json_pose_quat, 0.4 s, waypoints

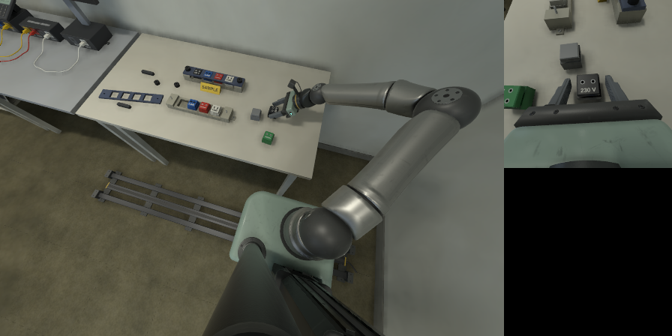R 546 229 36, -1 76 -65, 100 2 0, 65. Base. Camera -14 166 688, 35 11 -93, 29 -96 0
{"arm": {"position": [0.546, 0.229, 0.036], "rotation": [0.296, -0.636, -0.650, -0.292], "gripper": 0.065}, "base": [0.000, 0.000, 0.000]}

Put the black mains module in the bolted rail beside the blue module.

{"arm": {"position": [0.545, 0.229, 0.036], "rotation": [0.295, -0.638, -0.648, -0.293], "gripper": 0.034}}
